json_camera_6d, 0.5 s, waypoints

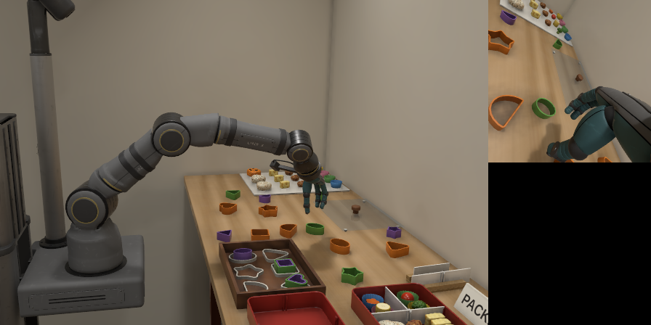R 189 121 1392, -1 97 23, 62 -18 77, 48, tips 13 9 104, 18 69 105, 4 70 105. Base. Camera 547, 1 -97 -24
{"arm": {"position": [0.189, 0.121, 1.392], "rotation": [-0.788, -0.147, 0.598, 0.615, -0.179, 0.768], "gripper": 0.048, "thumb": [0.013, 0.009, 0.104], "index": [0.018, 0.069, 0.105], "middle": [0.004, 0.070, 0.105]}, "base": [0.000, 0.000, 0.000]}

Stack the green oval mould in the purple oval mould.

{"arm": {"position": [0.205, 0.146, 1.461], "rotation": [-0.743, -0.163, 0.649, 0.669, -0.169, 0.724], "gripper": 0.049, "thumb": [0.012, 0.008, 0.104], "index": [0.018, 0.069, 0.105], "middle": [0.004, 0.070, 0.105]}, "base": [0.000, 0.000, 0.000]}
